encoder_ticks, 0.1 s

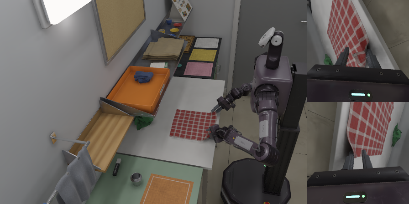R joints -36 43 -22 134 4 -36 -67, 367 -127 30, 69 32 -64, 58 27 76, 20. L joints -11 71 -37 131 -10 -19 -43, 371 123 35, 52 -56 -64, -44 47 -77, 46. Torso joints 720. Base. Camera 258 1483 1324, 27 -76 -59, -96 -28 -8
1633,2536,1803,3574,2097,1640,1285,20,1920,2858,1630,3536,1933,1833,1560,46,720,0,0,2048

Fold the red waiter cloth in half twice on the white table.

1635,2533,1801,3573,2097,1639,1284,20,1929,2853,1632,3538,1920,1827,1566,46,720,0,0,2048
